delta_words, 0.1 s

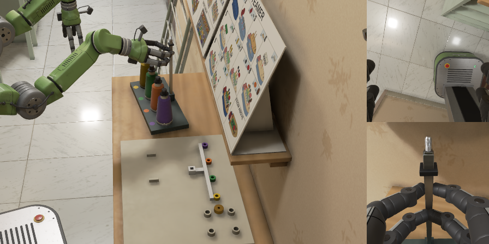R -41 931 1579, 89 36 28, 31 -1 -95, 3, tips 19 -8 146, 18 11 146, -18 5 143, -18 -4 143. L -423 1017 1823, 0 100 0, 38 0 -92, 126, tips 18 74 147, 18 -74 147, -18 -74 147, -18 74 147. Base. Camera 1144, 1 61 79, 100 -1 0

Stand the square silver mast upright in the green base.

R down 10 away 1 tipaway 0 close 3t499524486i500461473m500470479r500530479 L right 0 B500500500
